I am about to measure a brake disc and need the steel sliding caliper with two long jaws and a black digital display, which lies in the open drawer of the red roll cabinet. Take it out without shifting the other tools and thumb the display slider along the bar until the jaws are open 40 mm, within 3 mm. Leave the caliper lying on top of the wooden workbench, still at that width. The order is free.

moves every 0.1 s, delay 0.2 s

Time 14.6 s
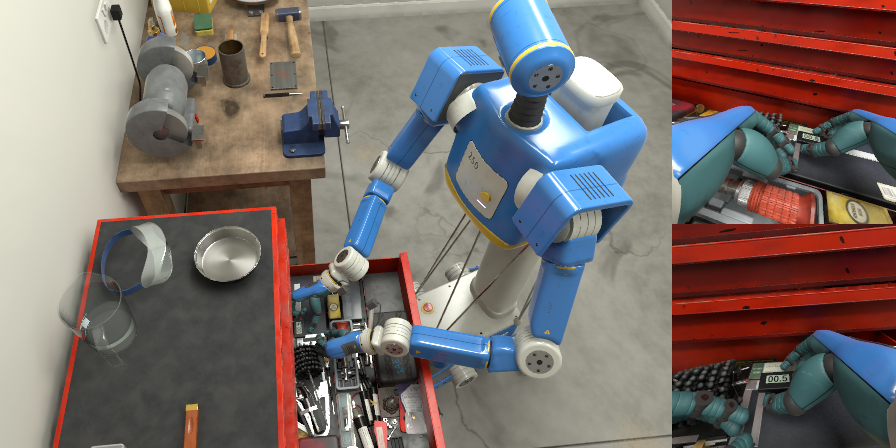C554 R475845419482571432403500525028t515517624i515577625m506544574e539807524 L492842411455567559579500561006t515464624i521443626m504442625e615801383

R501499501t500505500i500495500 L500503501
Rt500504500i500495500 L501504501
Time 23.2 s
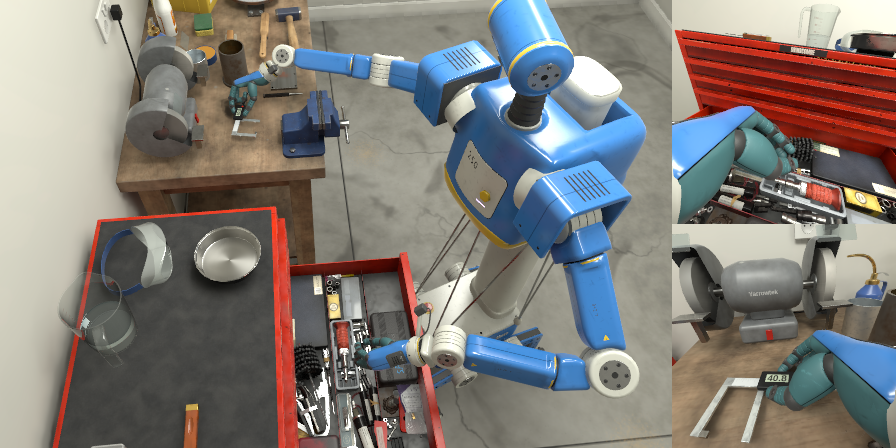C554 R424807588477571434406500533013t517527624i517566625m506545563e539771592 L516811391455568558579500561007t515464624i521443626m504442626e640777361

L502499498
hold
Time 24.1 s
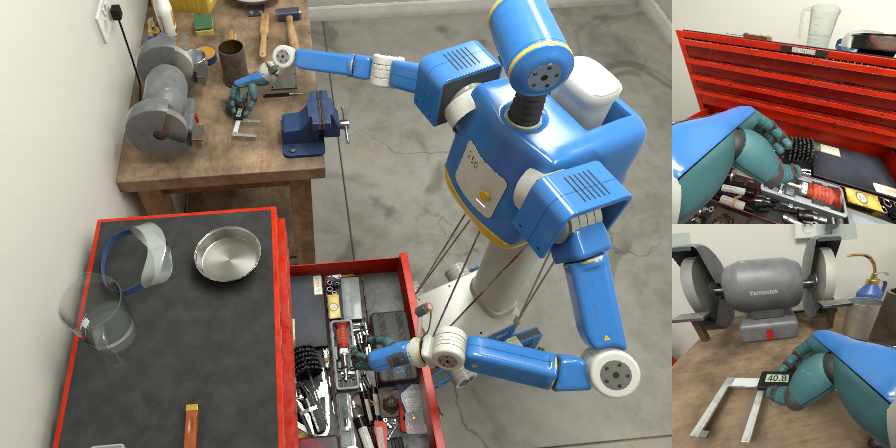C554 R424808588476571434406500533013t517527624i517566625m506545563e539771592 L516812390455568558579500561043t515482625i521425626m504424626e640777361

R501504500
R501504500
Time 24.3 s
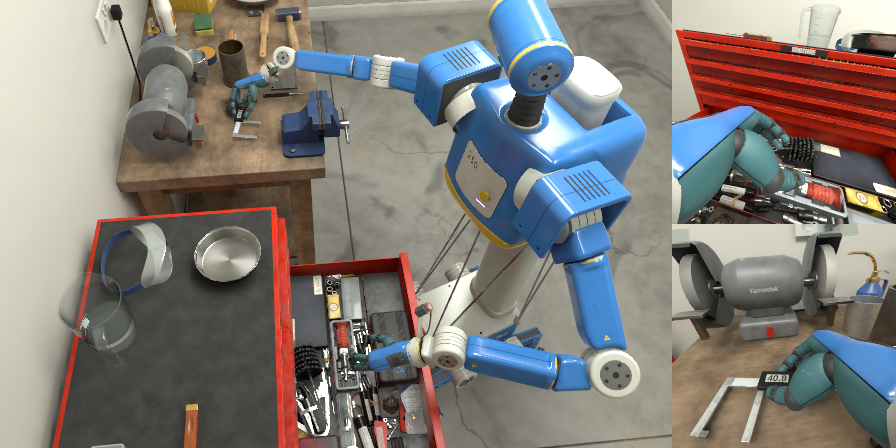C554 R424809587477571434406500533013t517527624i517566625m506545563e539772591 L516812390455568558579500561051t515486624i521420626m504420626e640777361

R502504500
R502504499
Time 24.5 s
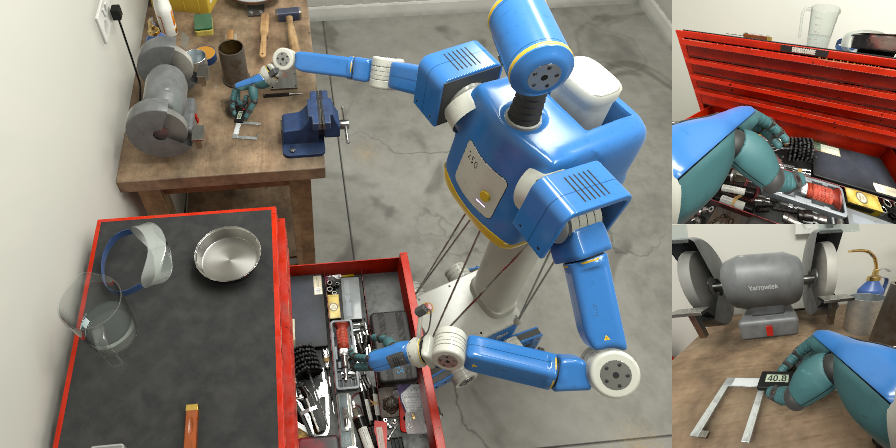C554 R424810588476571434406500533013t517527624i517566625m506545563e539773591 L516812390455568558579500561052t515486624i521420626m504420626e640777361

R502503500
R501497500
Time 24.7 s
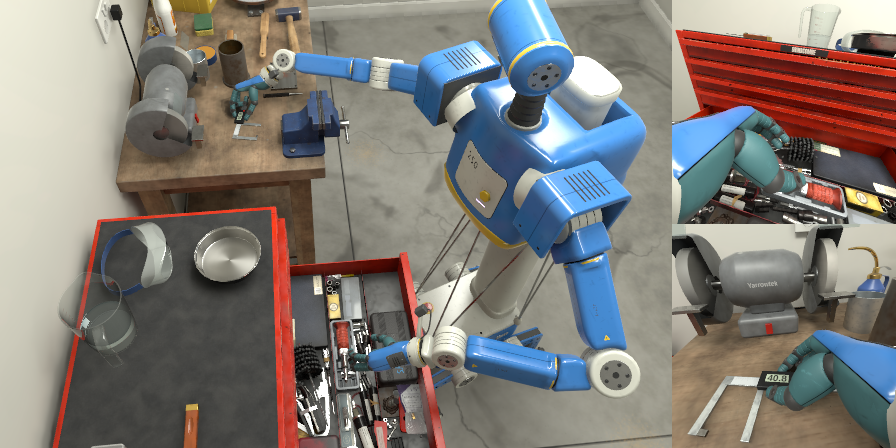C554 R424811588476571434406500533013t517527624i517566625m506545563e539773590 L516811390455568558579500561052t515486624i521420626m504420626e640777361

hold
R501497499
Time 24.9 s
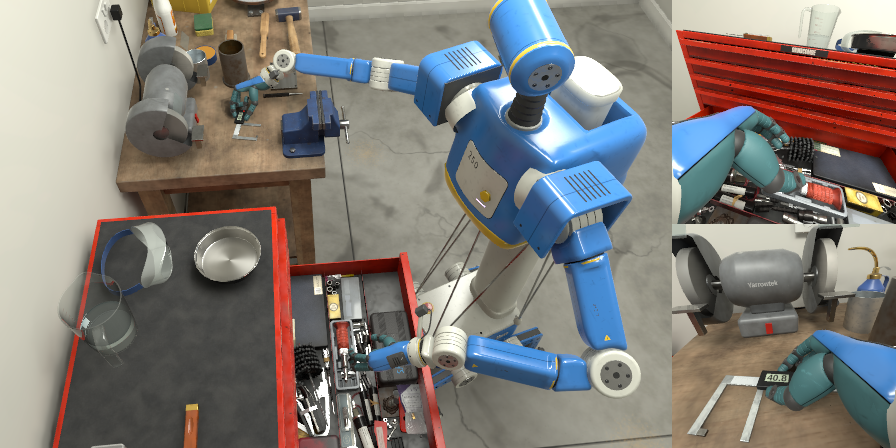C554 R424811588476571434406500533013t518527624i517566625m506545563e538773590 L517811390455568558579500561052t515486624i521420626m504420626e640777361

hold
hold
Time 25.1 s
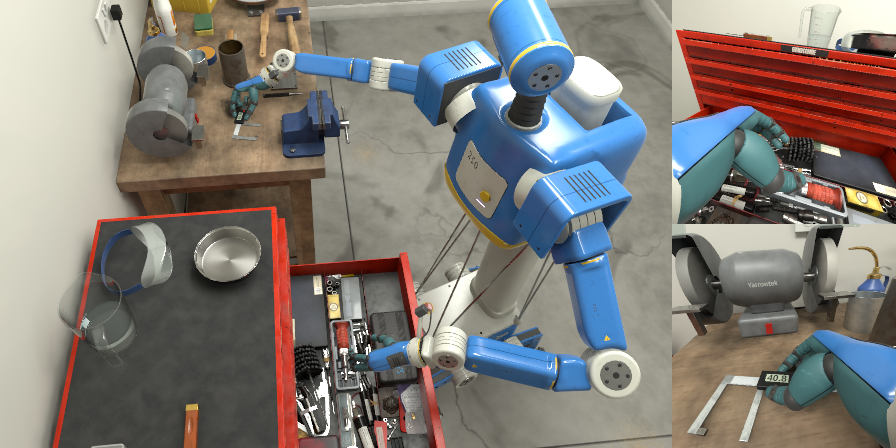C554 R424811588476571434406500533013t518527624i517566625m506545563e538773590 L516812390455568558579500561052t515486624i521420626m504420626e640777361

hold
Rt502530489i504472489
Rt501513497i501488497
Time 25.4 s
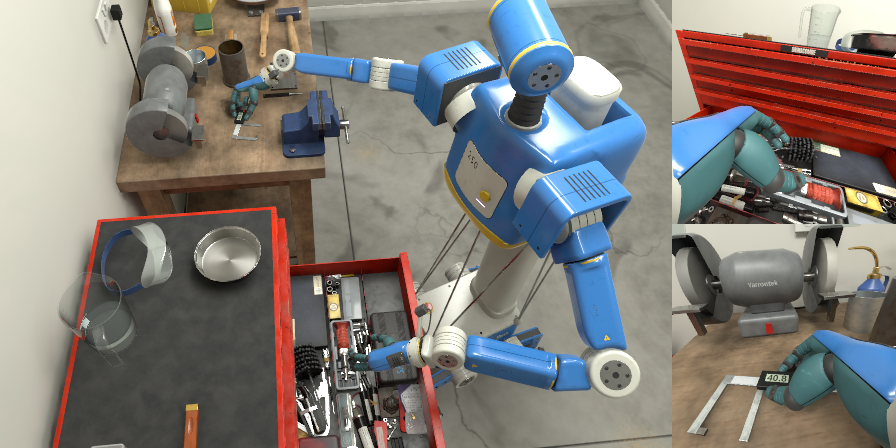C554 R424811588476571434406500533013t518527624i517566625m506545563e539773590 L516811390455568558579500561052t515486624i521420626m504420626e640777361

Rt500499500i501501500
Rt500497500i501503500
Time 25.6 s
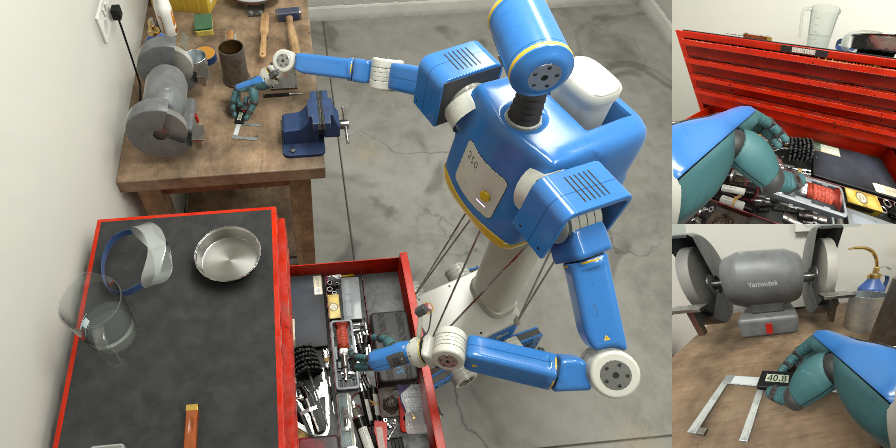C554 R424811587476571434406500533013t518527624i515566625m506545563e539773590 L516811390455568558579500561052t515486624i521420626m504420626e640777361

Rt500496499i501505500
Rt499491499i501510500m500499504
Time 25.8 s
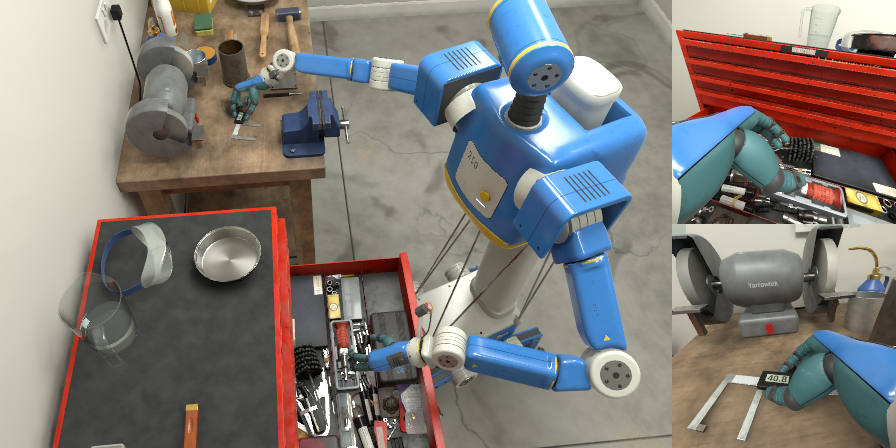C554 R424811588476571434406500533016t518525625i515567625m506545563e539773590 L517811390455568558579500561052t515486624i521420626m504420626e640777361

Rt498492500i500508500m500498507
Rt498495500i499504500m500499509
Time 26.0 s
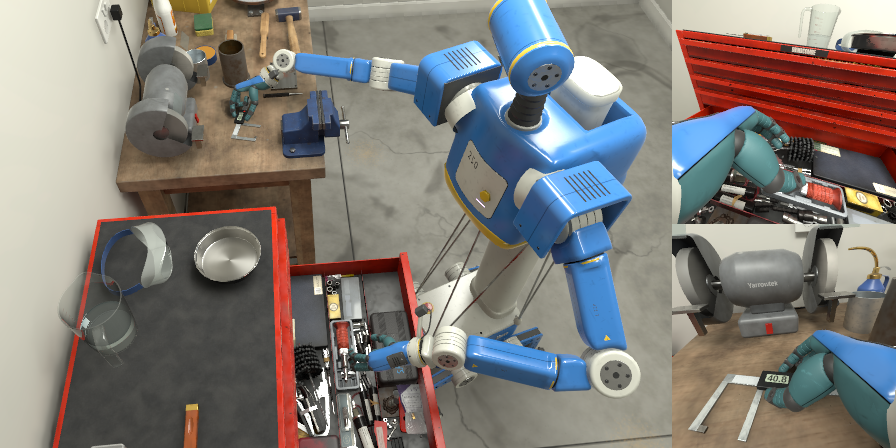C554 R424811587476571434406500533020t518523624i516570625m506545563e539773590 L517811390455568558579500561052t515486624i521420626m504420626e640777361

hold
R502495500t499501500m500501504
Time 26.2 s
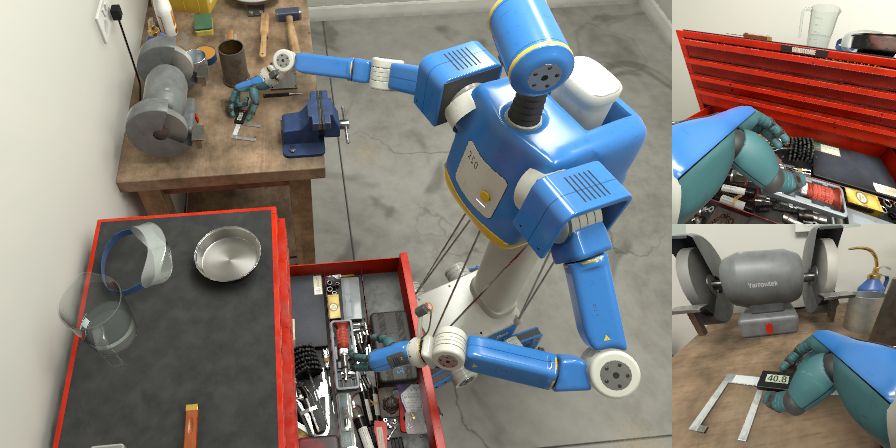C554 R424811587476571434406500533028t516517624i516577625m506543568e539773590 L517812390455568558579500561052t515486624i521420626m504420626e640777361

R502490500m500500502
R505482500m500500502
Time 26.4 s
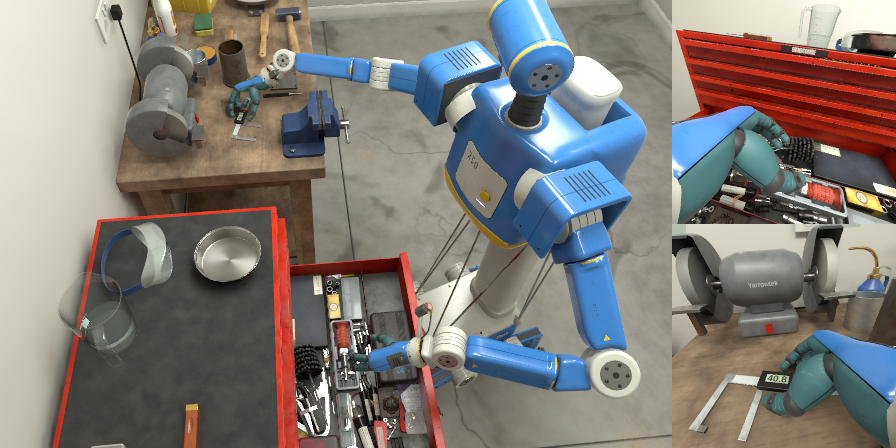C554 R424811587476571434406500533028t516517624i515576625m506543572e539773590 L517811390455568558579500561052t515486624i521420626m504420626e640777361

R508474501
R516466502
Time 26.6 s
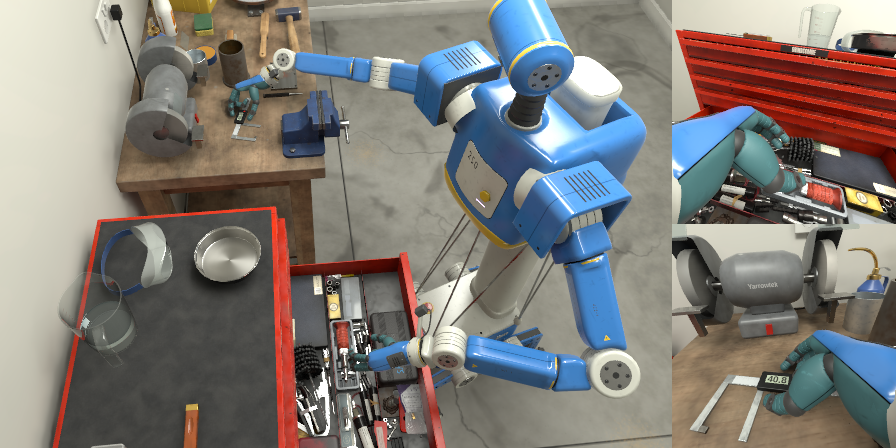C554 R425809588476571434406500533028t515517624i515576625m506543573e539772592 L516812390455568558579500561052t515486624i521420626m504420626e640777361

R523461503
R531457504
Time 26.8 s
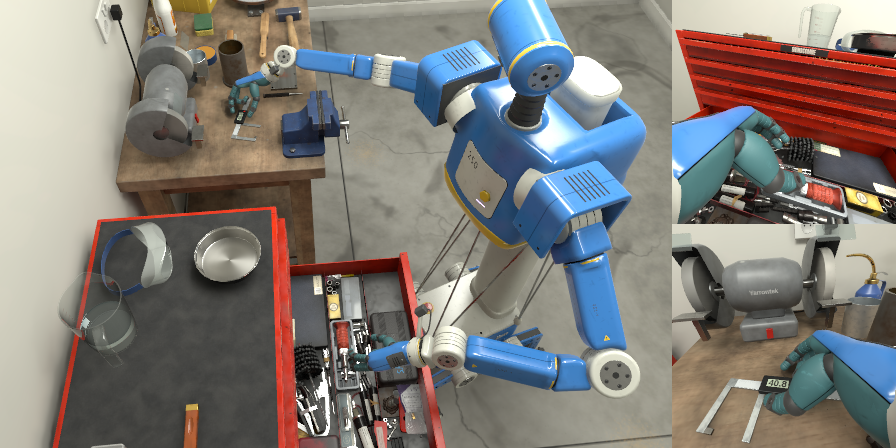C554 R426804588476571434406500534027t515517624i515576625m506543574e542770594 L516812390455568559579500561052t515486624i521420626m504420626e640777361

R537456504
R538461504
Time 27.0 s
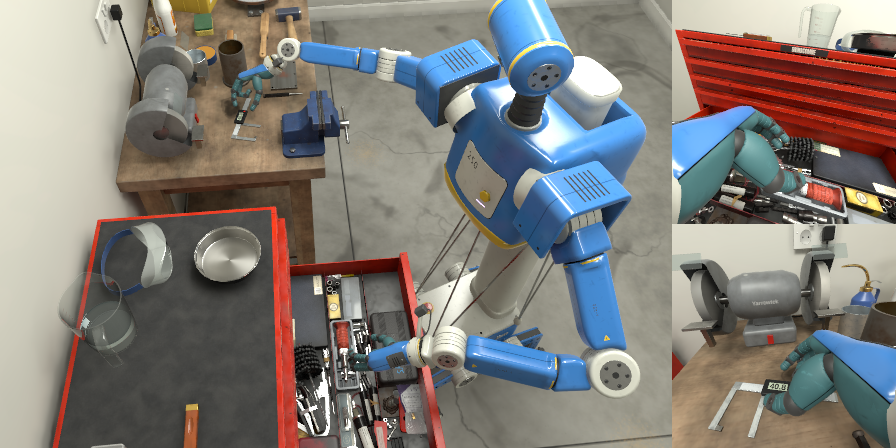C554 R431797589476571434406500534027t515517624i515576625m506543574e549766599 L516812390455568559579500561052t515486624i521420626m504420626e640777361

R534467504
R527476503
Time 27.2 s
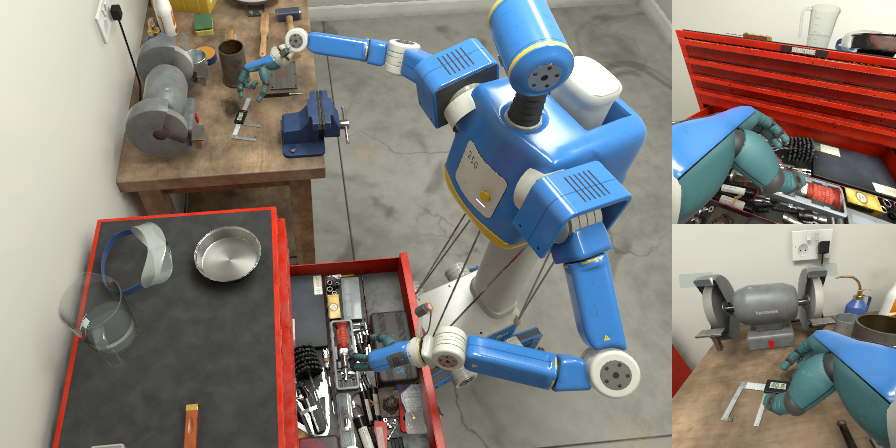C554 R438789590476571434406500534027t515517624i515576625m506543574e556763603 L517811390455568559579500561052t515486624i521420626m504420626e640777361

R519483502
R512490501
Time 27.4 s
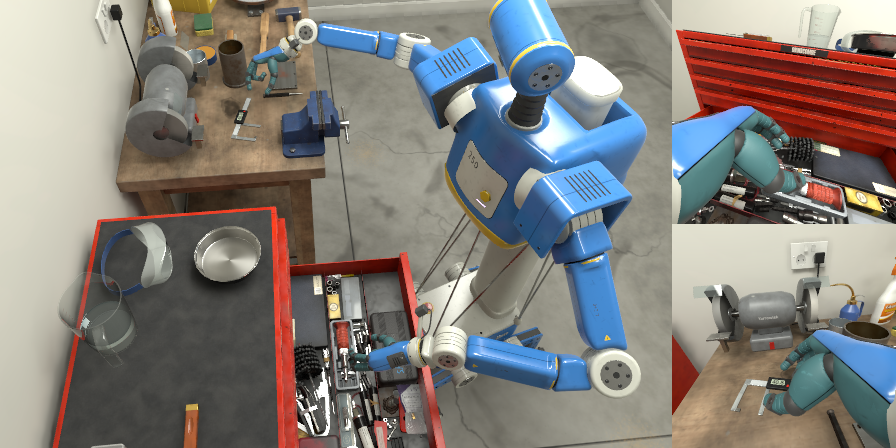C554 R444783590476571434406500534027t515517624i515576625m506543574e561761605 L517811390455568559579500561052t515486624i521420626m504420626e640777361

hold
hold
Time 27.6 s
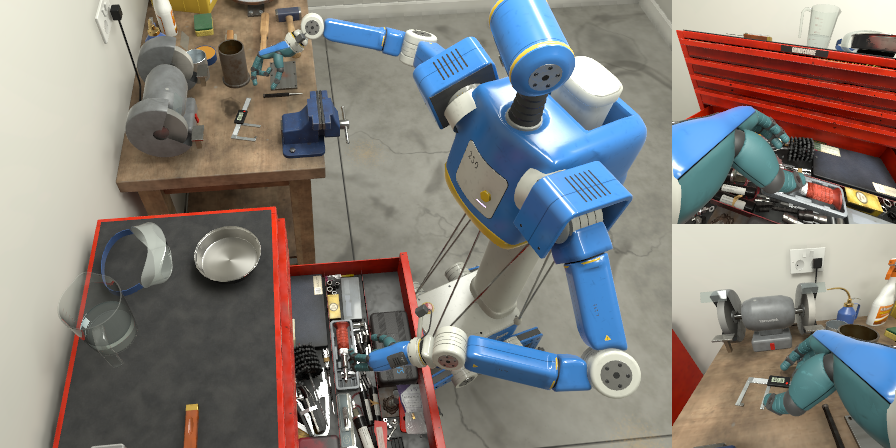C554 R447781591476571434406500534027t515517624i515576625m506543574e563761605 L517811390455568558579500561052t515486624i521420626m504420626e640777361

R501499500
hold
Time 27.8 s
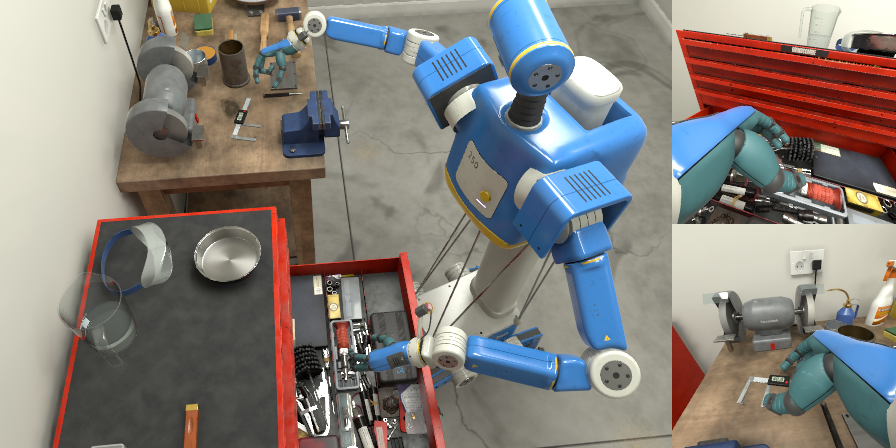C554 R448780591476571434406500533027t515517624i515576625m506543574e563761605 L517812390455568558579500561052t515486624i521420626m504420626e640777361

hold
hold
hold
